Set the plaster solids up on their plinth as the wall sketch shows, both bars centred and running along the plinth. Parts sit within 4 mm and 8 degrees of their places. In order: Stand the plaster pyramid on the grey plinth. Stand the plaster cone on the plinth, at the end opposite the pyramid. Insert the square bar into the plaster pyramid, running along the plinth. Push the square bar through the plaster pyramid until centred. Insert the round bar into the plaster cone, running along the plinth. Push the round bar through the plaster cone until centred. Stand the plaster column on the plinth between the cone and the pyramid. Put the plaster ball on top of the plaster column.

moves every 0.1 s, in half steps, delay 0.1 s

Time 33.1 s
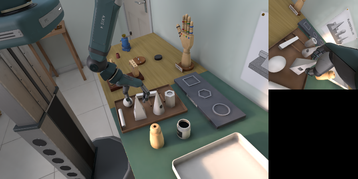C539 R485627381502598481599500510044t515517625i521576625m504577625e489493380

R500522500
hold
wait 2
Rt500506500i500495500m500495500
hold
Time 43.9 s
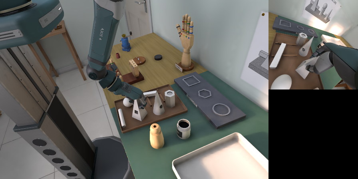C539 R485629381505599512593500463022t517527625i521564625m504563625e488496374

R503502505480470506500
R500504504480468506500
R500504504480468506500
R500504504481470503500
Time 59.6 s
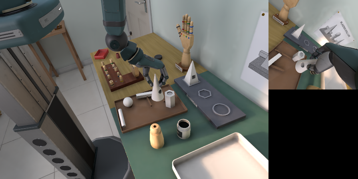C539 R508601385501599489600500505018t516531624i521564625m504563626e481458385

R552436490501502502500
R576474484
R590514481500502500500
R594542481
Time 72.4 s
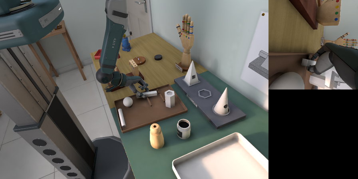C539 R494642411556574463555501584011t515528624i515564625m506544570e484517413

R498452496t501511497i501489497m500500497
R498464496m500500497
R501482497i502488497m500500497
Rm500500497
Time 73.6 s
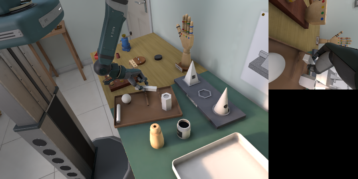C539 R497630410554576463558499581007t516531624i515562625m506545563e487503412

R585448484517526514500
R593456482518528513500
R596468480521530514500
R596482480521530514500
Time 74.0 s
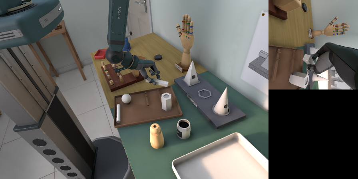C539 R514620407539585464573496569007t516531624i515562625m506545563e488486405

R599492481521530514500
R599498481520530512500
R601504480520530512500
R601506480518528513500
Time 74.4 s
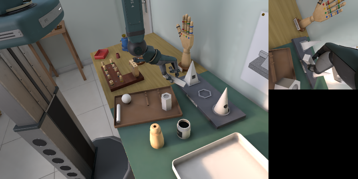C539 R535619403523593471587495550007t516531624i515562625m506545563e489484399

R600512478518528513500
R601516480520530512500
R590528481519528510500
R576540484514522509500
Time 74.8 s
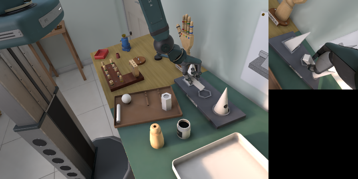C539 R556623399508598481596498529007t516531624i515562625m506545563e490492395

R553548489510516506500
R530546493505510502500
R512538498504506500500
R501526502504506500500
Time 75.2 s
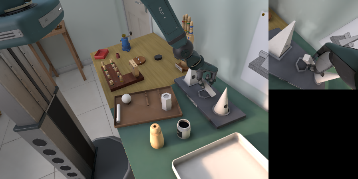C539 R565632397502599487598501519007t516531624i515562625m506545563e489506394

R496516502507508501500
R496510502509512500500
R496508502509512500500
R496508502509512500500
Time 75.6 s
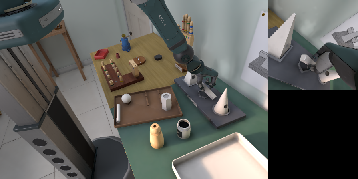C539 R565636398501600493599500512007t515531624i515562625m506545563e488509394

R496510502509512500500
R498510501509512500500
R498510501508512502500
R498508501508512502500
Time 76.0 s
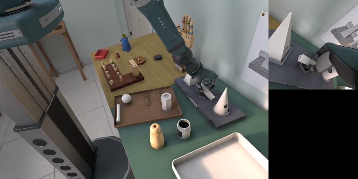C539 R564638398500600499600500503007t515531624i515562625m506545563e488511393

R498506501507510501500
R498506501506508499500
R498504501506508499500
R500504500506508499500
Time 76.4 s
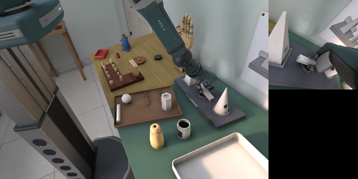C539 R564639398500600504600500496006t515531624i515561625m506545563e488512393

R500504500506508499500
R498504501504508500500
R498504501505508502500
R498504501504508500500
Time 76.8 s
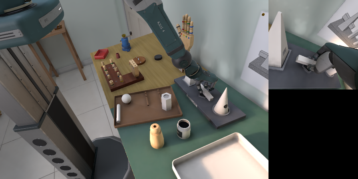C539 R564639399501600508599500490006t515531624i515561625m506545563e488513393

R500504500504506500500
hold
hold
R500500500
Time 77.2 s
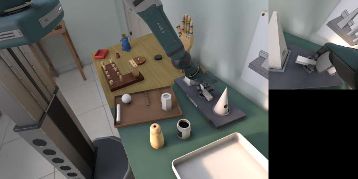C539 R564640399501599511599500487006t515531624i515561625m506545563e488514393

hold
R500500500498498501500t501508498
R499500503496494500500
R499500503496492500500
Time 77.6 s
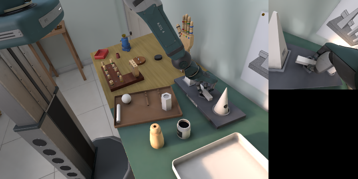C539 R564640398501600510599500488006t515531624i516561625m506545563e488513393

R501500502496492500500i501491497
R501500502496494500500
Rt501507498
Ri501492498
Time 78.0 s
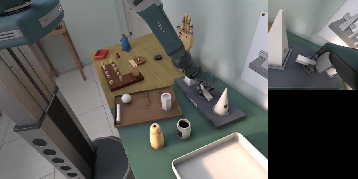C539 R564640399500600506600500493006t515531624i516560625m506545563e488513393

hold
hold
Rt500504500i501496499
Rt500499500i500500499
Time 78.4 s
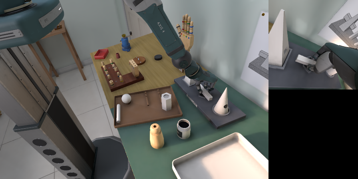C539 R564640399501600506600500493007t516531624i516561625m506545563e488513393

Rt500498500i500502500
Rt500496500i500504500
R500500500t500497500
Rt500499500i500504500m500500502
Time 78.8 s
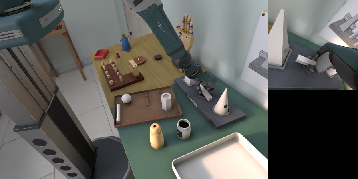C539 R564640399500600506600500493011t515528624i516563625m506545563e488513393

Rt500499500m500501504
Ri500502500m500500506
R500500500498498501500m500499505
R498500501494492501500i500501500m500499503
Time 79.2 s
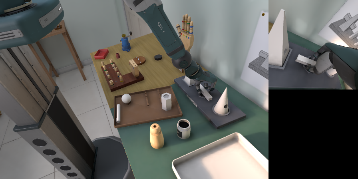C539 R564640399500600506600500493014t515527624i516567625m506545568e488513393

R499502503488484499500m500500502
R498502505485476497500m500500502
R498502505480474497500m500500502
R497504504481472499500t499499500m500500502
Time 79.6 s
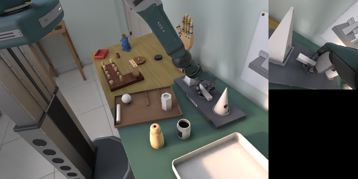C539 R564640399501600497600499506014t516527624i516568625m506544571e488513394

R497504504484476500500m500500502
R496506502487482498500
R496506502493488499500t498498501m500500502
Rt498497501
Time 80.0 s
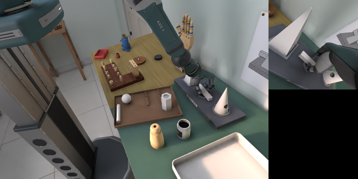C539 R564640399503599486598500522013t516528624i516568625m507544573e488513395

hold
R499506498500500500500t498496501
hold
R497506499
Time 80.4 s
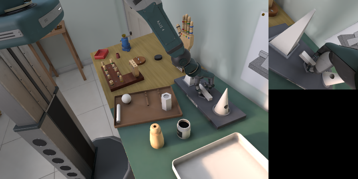C539 R564640400503599486597500523014t516527624i516568625m507544574e488513395

Rt497496501
Rt499503500i500496500
Rt499504500
Rt500505500
Rt500505500i500496500
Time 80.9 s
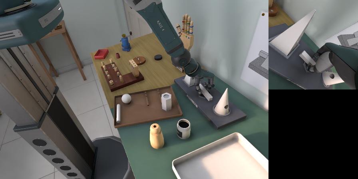C539 R563640399503599486597500523010t515529625i516565625m507544574e488513395

Rt500505500
Rt500506499i500496500
Rt500507499i500496500
Rt500505499i499500500
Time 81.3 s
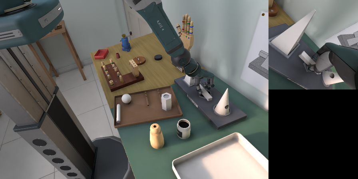C539 R563640399503599485597500523007t515531625i516561625m507544574e488513395

Rt500506498i500497499
Rt501510497i501492497m500499497
R500502500t502513496i502489496m500500497
R499488503499498498500m500500497
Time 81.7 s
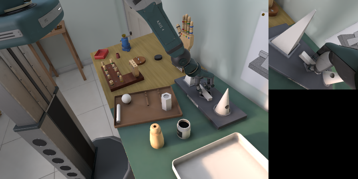C539 R563640399503599485597500523005t515532624i516560625m507544573e488513395

R499474510499496498500m500500497
R497466520498494501500t501508498i501494498m500500497
R494472526496490502500t500505499i500497499m500500497
R494480523496490502500m500500497
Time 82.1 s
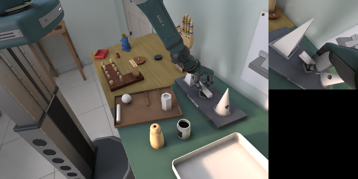C539 R563635402504599484596501526005t515532624i516561625m507544569e489506397

R497488515498494501500m500500497
R499494507t501505499i501495499
hold
hold
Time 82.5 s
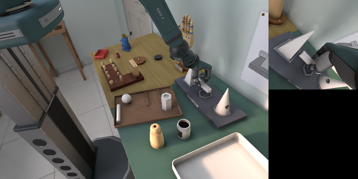C539 R562633405504598483595501530005t515532624i516561625m507544566e489504398

R502502499
R506510490498500501500
R512518480497498499500
R513524477496498497500
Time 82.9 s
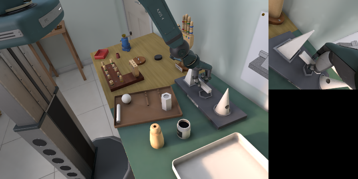C539 R563634403504598482595502530005t515532625i516561625m507544566e489507397

R512526480496498497500
R507526487t500505499m500500501
R502524495
R499516498
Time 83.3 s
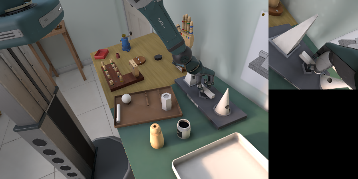C539 R565640400505598480595502531005t515532625i516561625m507544566e487514396

hold
Rt501506498
Rt501507498i501494498m500500499
Rt501509498i501493498m500500498
R499506498504504503500i501492498
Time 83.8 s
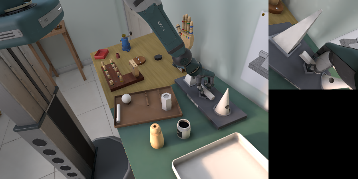C539 R565640400505598480595501531005t515532624i516560625m507544566e487515396

R499504498506508503500t501510497m500501498
R499504498508510502500
R499506498505510502500m500501498
R499506498504506503500
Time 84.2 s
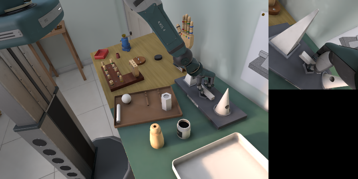C539 R565640400503599484597501525005t514533624i516560625m507545564e487515395

hold
hold
R500500500500500500500
hold
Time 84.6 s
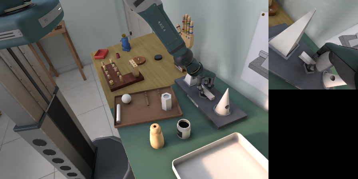C539 R565640400502599485597502524005t514533624i516560625m507545562e487515395

hold
R500502500
hold
R500500500
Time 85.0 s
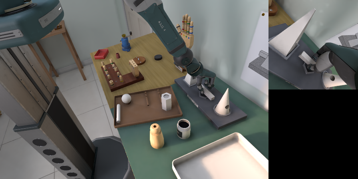C539 R565640400502599485597502524005t514533624i516560625m507545562e487515395

hold
hold
hold
Rt502507498i501494498
Rt500502499i500498499
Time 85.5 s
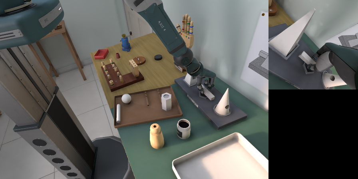C539 R565640400502599485597502524005t514533624i516561625m507545562e487515395

Rt500499500i500501500
Rt500497500i500503500
Rt500495500i500505500
hold
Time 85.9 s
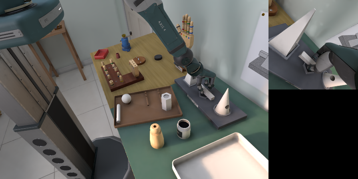C539 R565640400502599485597502524008t514530624i516562625m507545562e487515395

hold
Ri499504501
hold
R497502499498496496500i499504501
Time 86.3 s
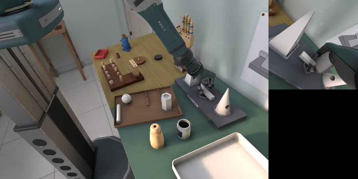C539 R565640400502599485597502524012t514527624i515564625m507545562e487515395

R495504498495494496500i500504501
Ri500504500
hold
R498504501
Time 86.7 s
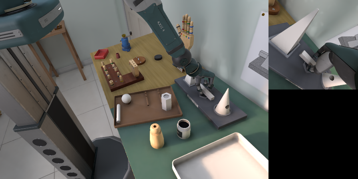C539 R565640400505598483596500527012t514528624i515567625m507545562e487514395

Ri500503501
Rt501502501i500499501m499498512
Rt501503501i500498501
Rt501503500i500496500
Rt501505500i500495500
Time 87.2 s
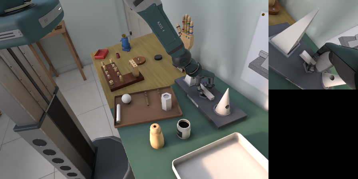C539 R565641400505598483596500527007t515531624i515565626m506543574e487515395

Ri500494500
Rt501499500i500499500
Rt501503498i501496498m500500499
Rt501508497i501492497m500500497
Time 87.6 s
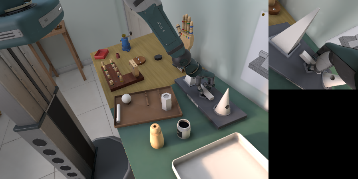C539 R565641400504598483596500527005t515532624i516562626m506543574e487515396

R500498500t501511497i501490497
R499484503m500500497
R497470506500498500500m500500497
R495468516m500500497
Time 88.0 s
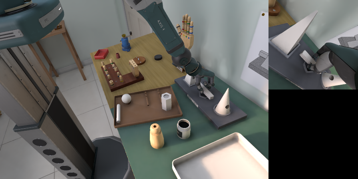C539 R564638400505598483596500527004t515533624i515561625m506544571e488511396

R493476524500496500500i502490497m500500497
R492484523500496500500
R492490515m500500497
hold
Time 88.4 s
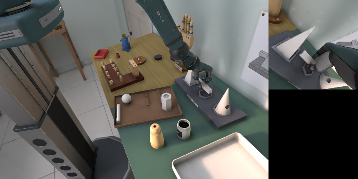C539 R563634405505598483596500529004t515533624i516561625m506544567e489506398

R499498503m500500497
hold
Rm500501497
hold
R501502502
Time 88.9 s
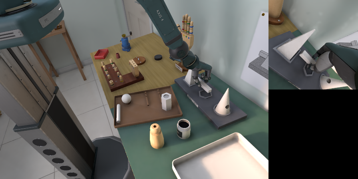C539 R563634405505598483596500529004t515533624i516561625m506544564e489505398

R500502504499500498500
R500502504501500497500
R500502504501500497500
hold
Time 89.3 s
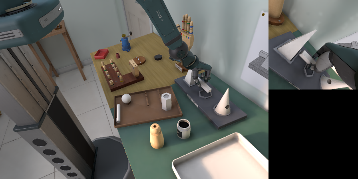C539 R563634406506598484596499529004t515533624i516561625m506545563e489506399

R500502504501498497500
R498500508
R495500512
R498500513
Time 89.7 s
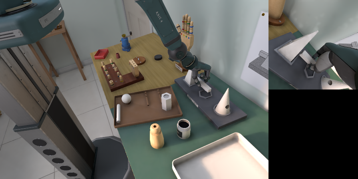C539 R563635407508598484595497530004t515533624i516561625m506545563e489506400

R497500511
hold
R499500503500500500500
R499500503
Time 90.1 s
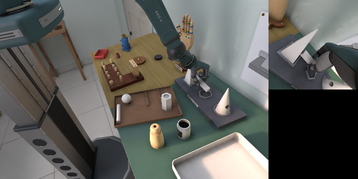C539 R562635409508599485595497531004t515533624i516561625m506545563e488506400

hold
hold
R502498492500502500500
R505498484
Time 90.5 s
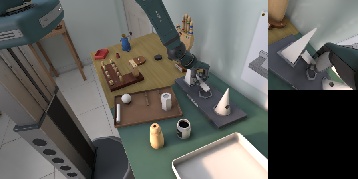C539 R562635409508599485595497531004t515533624i516561625m506545563e488506401

R504498486500502500500
hold
hold
hold
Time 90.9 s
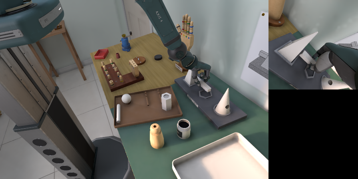C539 R563634407507599485596497529004t515533624i516561625m506545563e489506399

hold
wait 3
R502500492499502498500
R505500488
R505502488
